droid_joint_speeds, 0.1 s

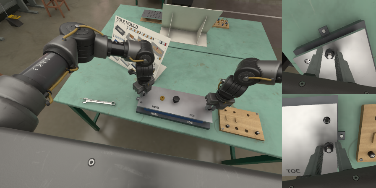R joints 87 41 -120 104 -59 -9 -34, 469 -317 881, 0 0 -100, 8 -100 0, 26. L joints 80 6 -106 82 -71 -7 34, 505 56 881, 0 -1 -100, 73 -68 0, 26. Torso joints 832. Base. Head 9 59. Camera 118 10 1513, 52 8 -85, 15 -99 0

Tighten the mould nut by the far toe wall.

[0.10, -0.07, -0.25, 0.01, 0.18, 0.03, -1.96, 0.76, -0.02, 0.01, 0.02, -0.03, 0.00, 0.01, 1.98, 0.76, 0.014, 0.000, 0.000, 0.00, 0.00, 0.00]
